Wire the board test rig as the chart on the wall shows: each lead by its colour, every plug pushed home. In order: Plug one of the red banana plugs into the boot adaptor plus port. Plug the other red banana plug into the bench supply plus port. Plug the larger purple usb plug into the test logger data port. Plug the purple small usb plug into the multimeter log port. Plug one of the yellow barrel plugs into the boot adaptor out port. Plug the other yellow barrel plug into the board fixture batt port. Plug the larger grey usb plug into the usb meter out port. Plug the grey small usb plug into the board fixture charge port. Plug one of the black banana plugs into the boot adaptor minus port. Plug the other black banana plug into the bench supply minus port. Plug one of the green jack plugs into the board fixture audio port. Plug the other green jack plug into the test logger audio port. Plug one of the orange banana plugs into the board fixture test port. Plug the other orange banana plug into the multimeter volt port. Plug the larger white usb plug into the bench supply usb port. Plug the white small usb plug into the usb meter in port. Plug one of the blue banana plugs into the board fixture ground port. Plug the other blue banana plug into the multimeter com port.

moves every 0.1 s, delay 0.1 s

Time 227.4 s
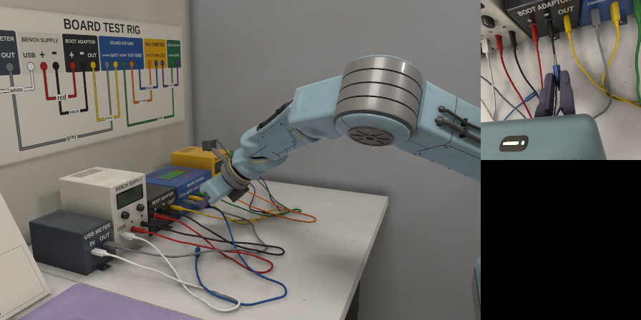C514 R480578472437571531544500590009e543512387

R504499520e497502517
hold
R500500500
hold
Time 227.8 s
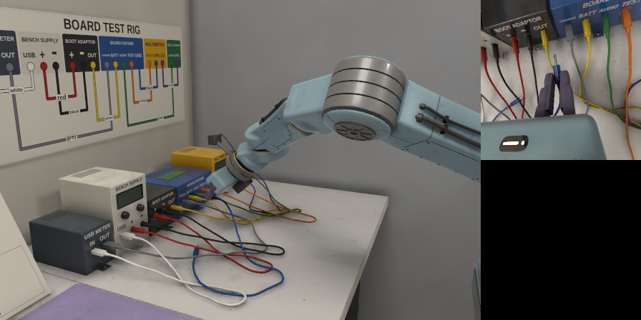C514 R482578482437571531544500590009e542513395

hold
hold
hold
R505500514
R509501528
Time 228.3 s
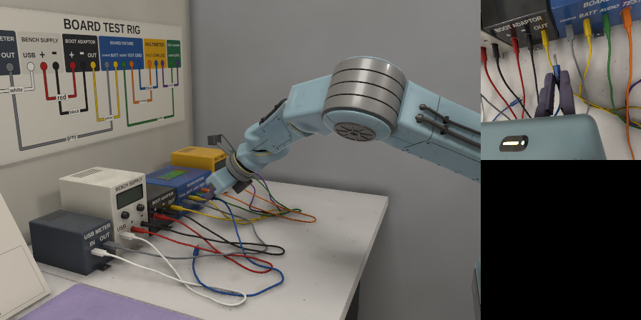C514 R482578482437571531544500590009e542513395

R512502536
R512501536
R513501537
R512501537e499506532
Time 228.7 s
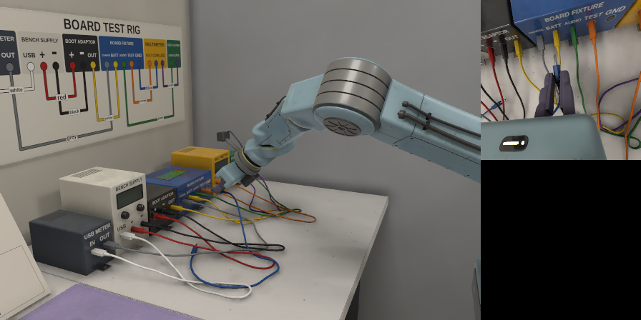C514 R488579499437571531544500590009e541513410

R512502537e500507533
R511503536e501508533
R507508534
R502513529
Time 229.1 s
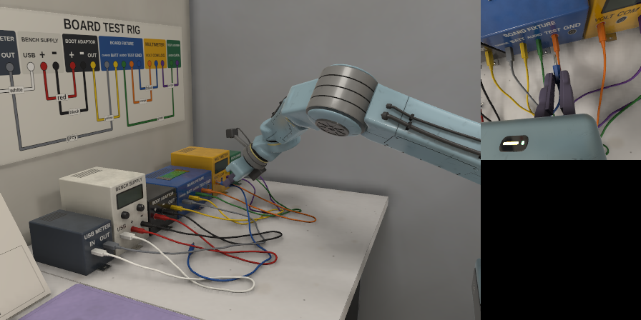C514 R492581515437571531544500590009e541517424

R498514519
R497511510
R497507504
R498504502
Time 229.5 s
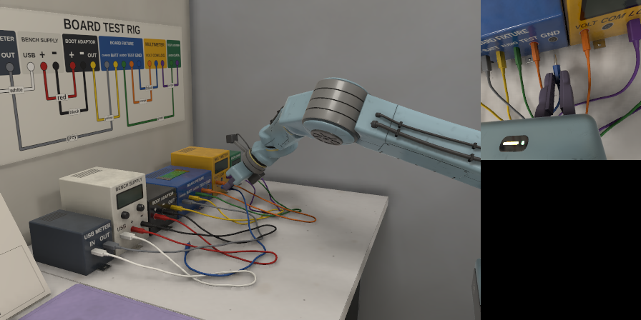C514 R491585521437571531544500590009e541521430

hold
hold
hold
hold
